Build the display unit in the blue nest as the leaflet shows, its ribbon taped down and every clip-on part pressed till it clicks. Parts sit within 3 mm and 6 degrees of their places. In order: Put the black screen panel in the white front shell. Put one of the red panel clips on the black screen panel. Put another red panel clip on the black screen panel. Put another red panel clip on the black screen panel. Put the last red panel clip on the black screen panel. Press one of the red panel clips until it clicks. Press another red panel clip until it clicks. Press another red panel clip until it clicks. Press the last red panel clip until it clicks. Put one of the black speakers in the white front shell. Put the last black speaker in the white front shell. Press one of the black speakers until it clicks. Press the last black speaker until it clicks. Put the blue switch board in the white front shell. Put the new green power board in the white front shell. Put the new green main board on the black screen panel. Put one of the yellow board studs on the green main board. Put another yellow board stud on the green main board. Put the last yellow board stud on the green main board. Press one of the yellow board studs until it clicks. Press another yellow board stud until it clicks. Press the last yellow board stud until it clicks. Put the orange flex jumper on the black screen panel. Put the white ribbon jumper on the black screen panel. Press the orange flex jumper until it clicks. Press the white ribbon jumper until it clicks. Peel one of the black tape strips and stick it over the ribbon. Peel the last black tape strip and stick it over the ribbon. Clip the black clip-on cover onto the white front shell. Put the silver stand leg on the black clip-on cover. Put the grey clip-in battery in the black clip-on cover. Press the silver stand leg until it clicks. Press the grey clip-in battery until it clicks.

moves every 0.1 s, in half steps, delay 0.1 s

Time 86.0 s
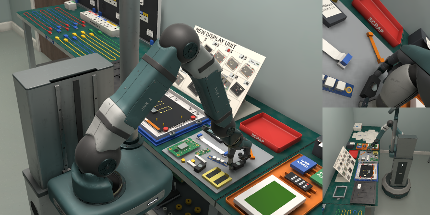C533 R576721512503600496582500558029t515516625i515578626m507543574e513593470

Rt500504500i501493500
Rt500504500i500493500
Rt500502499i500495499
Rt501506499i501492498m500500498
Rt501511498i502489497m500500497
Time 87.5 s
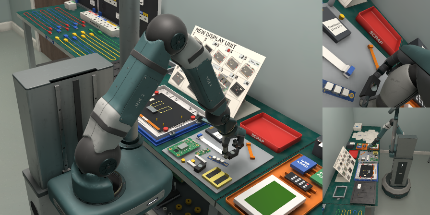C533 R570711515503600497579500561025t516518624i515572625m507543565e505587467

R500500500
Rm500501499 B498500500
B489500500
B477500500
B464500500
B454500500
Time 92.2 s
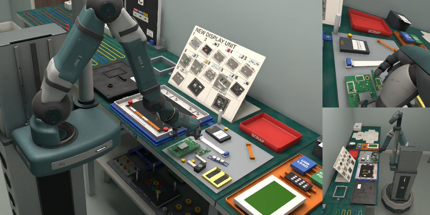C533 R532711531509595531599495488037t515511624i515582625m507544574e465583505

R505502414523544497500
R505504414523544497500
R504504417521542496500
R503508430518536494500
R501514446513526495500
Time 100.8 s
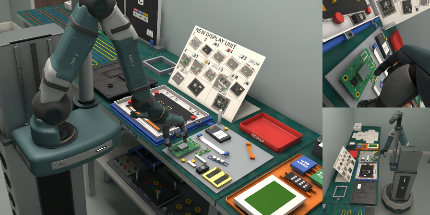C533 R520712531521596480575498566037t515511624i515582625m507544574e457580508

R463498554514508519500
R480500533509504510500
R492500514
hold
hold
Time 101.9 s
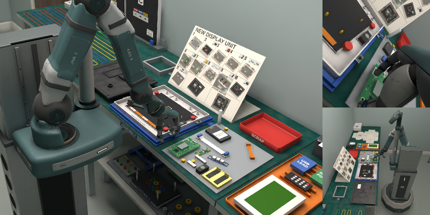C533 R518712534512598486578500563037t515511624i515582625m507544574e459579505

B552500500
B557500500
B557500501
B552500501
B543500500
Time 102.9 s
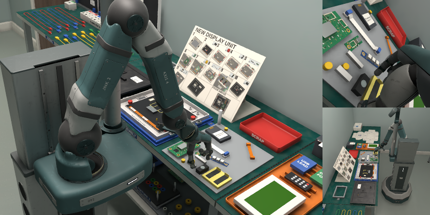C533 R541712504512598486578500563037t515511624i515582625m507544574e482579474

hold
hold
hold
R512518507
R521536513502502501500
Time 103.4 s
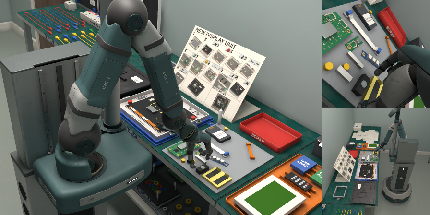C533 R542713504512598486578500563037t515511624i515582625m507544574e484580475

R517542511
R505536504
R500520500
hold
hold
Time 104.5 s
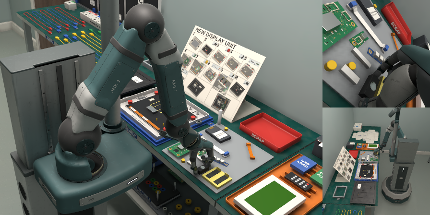C533 R544721505511598487578500562029t515516624i515576625m507544574e492585479

Rt500504500i500495500
Rt500499500i500499500
Rt500503500i500497500m500500499
Rt500507500i500493499m500500497
Rt501511499i501490498
R500492500m500500497
R500476500t500512498i501489498m500500497
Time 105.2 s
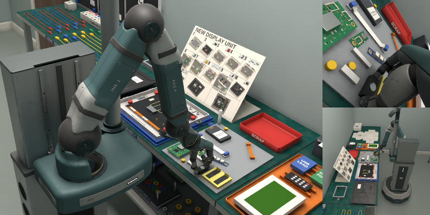C533 R544720505511598486578500562025t515518624i515572625m507544571e491585479

R514468508m500500497
R538476522m500500497
R567482536502500501500t501511498m500500497
R589480547502502501500
R586480549m500500497
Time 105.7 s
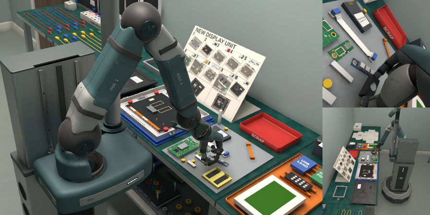C533 R557713513511599487579500562025t515519624i515573625m507544567e491585479

R568484539
R542490524m500500497
R517494511
hold
hold
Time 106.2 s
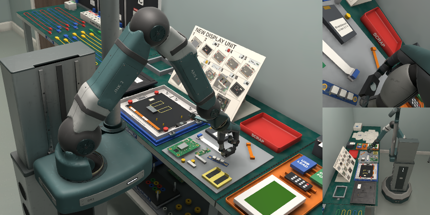C533 R568711519511599488579499562025t515519624i515573625m507544563e495587481

hold
B498500500
Rt500511498m500501499 B493500500
R500500500500500500500 B484500500
B476500500
B468500500
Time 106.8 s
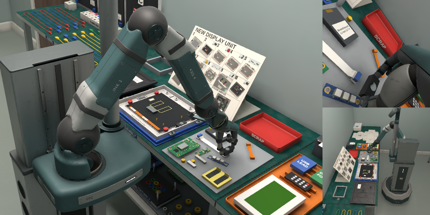C533 R565711522511599488579499562025t515519624i515573625m507545563e491588486

B461500500
B454500500
B448500501
B443500501
B439500500
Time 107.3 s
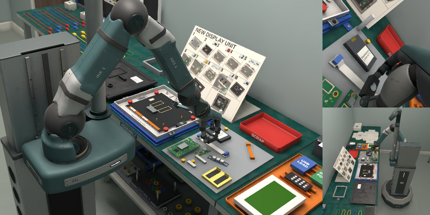C533 R550711542511599488579499562025t515519624i515573625m507545562e475588507

B435500500
B432500500
B430500501
B430500501
B430500501
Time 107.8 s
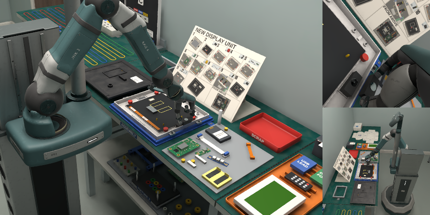C533 R528711571511599488579499562025t515519624i515573625m507545562e453588537

B432500500
B434500500
B437500500
B441500500
B446500500
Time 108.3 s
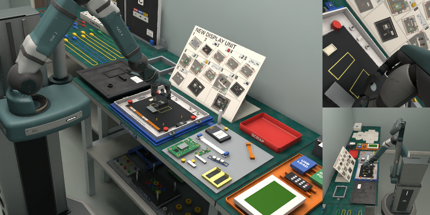C533 R507711597511599488578499562025t515519624i515573625m507545562e435588560

B452500501
B459500501
B466500500
B473500500
B481500500
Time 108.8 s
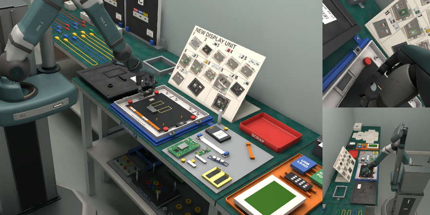C533 R491711619511599488578499562025t515519624i515573625m507545562e418588582

B489500500
hold
hold
hold
hold
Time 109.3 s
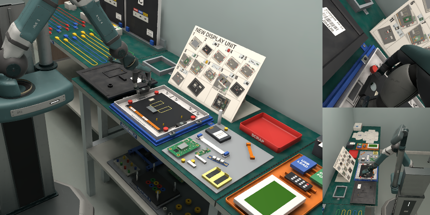C533 R489711622511599488578499562025t515519624i515573625m507545562e416588584

R492510503501500503500
R488522504500502506500
R492526503
R497526501
R498524499
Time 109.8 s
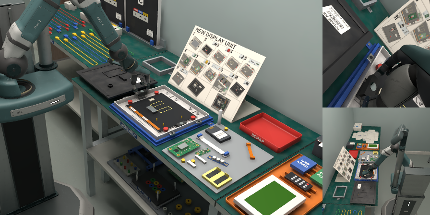C533 R487715622508599488579502561025t515519624i515573625m507545562e418589586

R498522499
R500512500
hold
hold
Rt501508499i502491499
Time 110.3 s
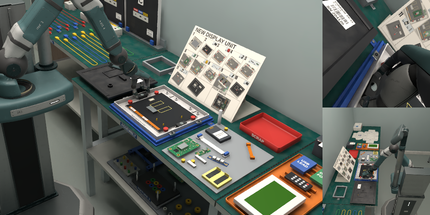C533 R487719622508599488579501561025t514519624i515573626m507545562e421591587

R498502499t500503500i500497500
R498500499t500499500i500501500
Rt500497500i500503500
R500500500t500495500i500505500
R500496500t500483500i500518500m500499505
R500478500t501474500i501527499m500499506
R494462498501502503500t501475499i501525498m500501507
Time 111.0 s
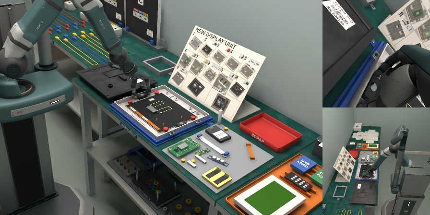C533 R487717622508599488579502561050t514503625i514591626m507544566e419590586

R476464485501514518500m499500506
R459474474499524532500m499500505
R452478469500530537500m500499504
R455484473499528534500
R473500482498518521500
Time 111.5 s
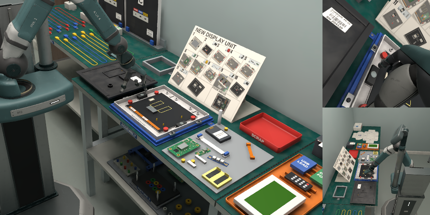C533 R476710617481597489587522544072t515488623i515605624m506544574e412584582

R492516494498506510500
R497526497497502507500
R496528494496500509500
R492534488495500511500
R492544488494500515500
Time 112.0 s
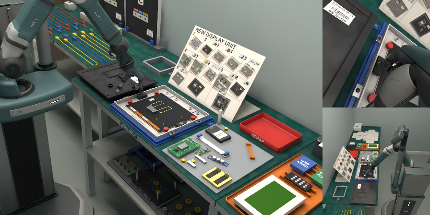C533 R474712616476596488587527541073t515488623i515607623m507544574e414586583

R492544488i500498501
R494544489
Ri501496501
Ri501496502
R498538488490502520500
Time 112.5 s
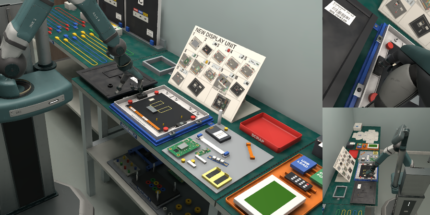C533 R474713616479597490588524542073t515488623i515608623m507544574e414586583

R502516494494500515500i501495502
R510492496497500507500i501495502
R528478475498508506500i501495502
R546472448498516506500i500498501
R561482426498520504500i500502499
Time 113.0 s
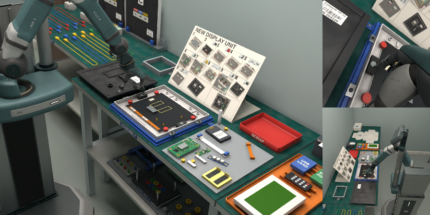C533 R479709610477597491590524536070t515488623i516603625m507544574e413585579

R572496415498522504500
R575500410499524502500
R574502407500524500500
R574502407500522500500
R573500409498520499500
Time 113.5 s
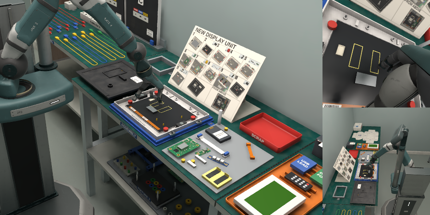C533 R499709588474596496595526515070t515488623i516601625m507544574e423589571

R569500412498518499500
R565500417499516497500
R551502435499512497500
R535502454500508500500
R517504475500506500500
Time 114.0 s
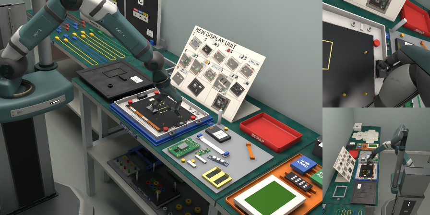C533 R514709569474596499596526502070t515488623i516601625m507544574e431596564

R504510491
R501512498
R498514499
R494520498498500504500
R493524497499500508500
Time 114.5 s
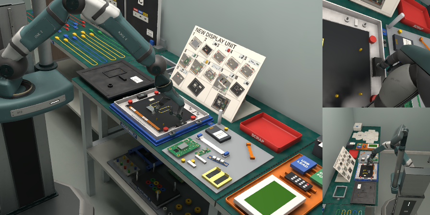C533 R515712568473596500596527501070t515488623i516601625m507544574e433597563

R489534495499500513500i499505498
R488546493500500515500i499505498
R488546493500502515500
R488546493i499505498
Ri500505498
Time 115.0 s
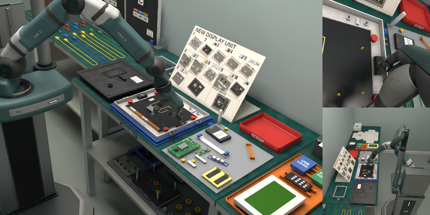C533 R514713568475597500597525501071t515488623i515603624m507544574e433598564

R490544492500500522500
Ri500506498
hold
hold
hold
hold
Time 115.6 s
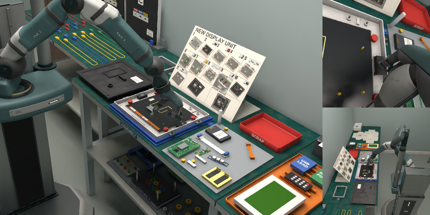C533 R514713568475597499597525502072t515488623i515605624m507544574e433598564

R502518494499500513500t500511502i500497501
R504496502500498504500t500517501i500489501
R487480525499492502500i500489501
R458472554498484499500t500511500i501487501
R437480578497476497500t500513500i500488500
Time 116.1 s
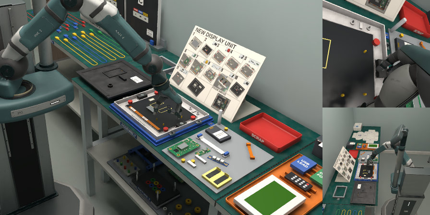C533 R510709574478598497597522508049t515505624i515593625m507544574e428593566

R427494593498472495500t500515500i500487500
R421500601497468492500t500513500i500489500
R418500602498466490500t500510500i500488500
R417500604500466489500t500508500i500488500
R419500605500466489500t500508500i500488500
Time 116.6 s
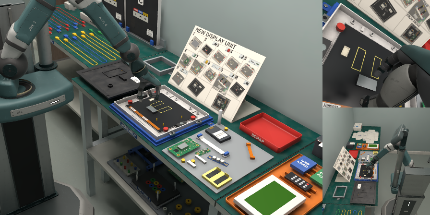C533 R492709597488599490593515533024t515521624i515576626m507544574e418586573

R417500604500464489500t500501499i500496499
R417500606500462489500t500502500i500496500
R417502606500462489500t500501500i500497500
R417502606502462490500t501506499i501493499m500500498
R419502600502462490500t500501500i500499500m500500501
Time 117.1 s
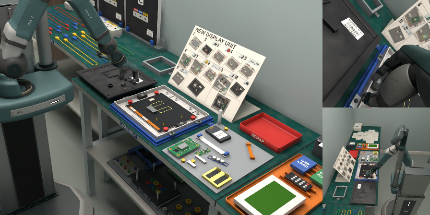C533 R469709626504599488575505566013t515527624i515565625m507544573e406582584

R424504594502466490500t500504499i500496499m499500500
R440510575503474493500t499498501i499502501m500500501
R459516552502482494500t500502500i500497500
R477512529t500498500i500502500
Rt500500501i500501500
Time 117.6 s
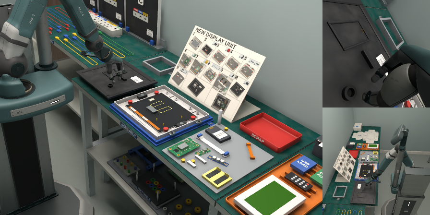C533 R457711642512599491559500581010t515528624i515563625m507544574e403583591

R496500505500500500500t500499500
R497500501
R497500501500500500500
B503500500
B510500500
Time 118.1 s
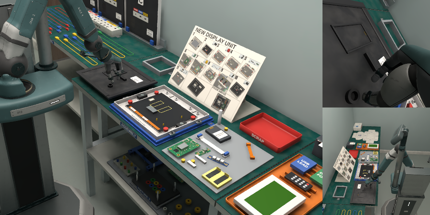C533 R456711643512599491558500581012t515528624i515565625m507544574e403583591

B517500500
B524500500
B530500500
B537500500
R501500498 B543500500
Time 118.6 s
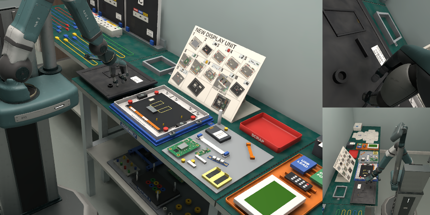C533 R465711632512599491558500581012t515527624i515565625m507544574e412583580

B548500500
B552500500
B557500500
B562500499
B565500499
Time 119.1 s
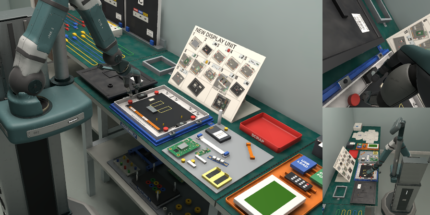C533 R483711608512599491558500581012t515527624i515565625m507544574e430583556

B567500500
B569500500
B571500500
B572500500
B572500500
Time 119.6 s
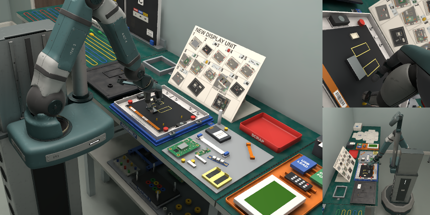C533 R506711577512599491559500581012t515527624i515565625m507544574e453583526

B571500500
B570500500
B568500500
B565500499
B562500499
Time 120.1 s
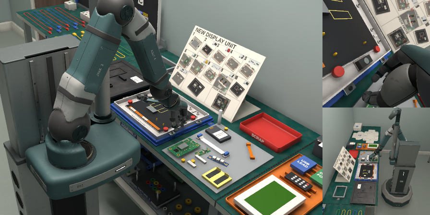C533 R530711547512599491559500581012t515527624i515565625m507544574e476583495

B558500500
B554500500
B549500500
B543500500
B537500500
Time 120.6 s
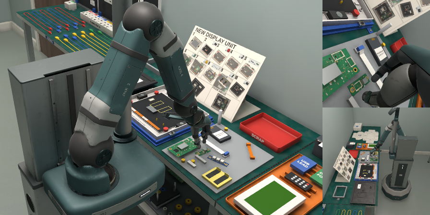C533 R547711524512599491559500581012t515527624i515565625m507544574e494583473

B531500500
B525500500
B518500500
B511500500
hold
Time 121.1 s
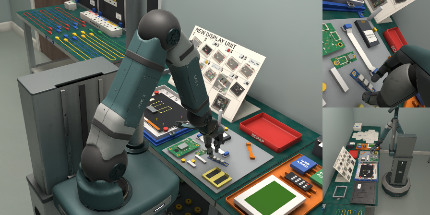C533 R554711514512599491559500581012t515527624i515565625m507544574e501583463

hold
hold
R509514510
R518528520
R520532524
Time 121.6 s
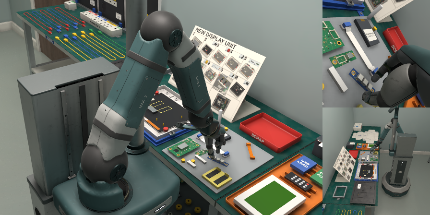C533 R556714517512599491559500581012t515527624i515565625m507544574e504585466

R519528521
R512528514
R502528505
R500518500
hold
